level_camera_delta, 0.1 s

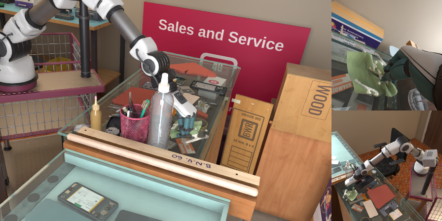R 108 525 837, 4 100 -3, 81 -5 -58, 0, tips 15 41 126, 22 53 126, 3 49 126, -13 47 121. Camera 1441, 5 48 88, 100 -10 0

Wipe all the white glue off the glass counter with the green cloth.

R500500500t502524491i497484494m501492496r500500500
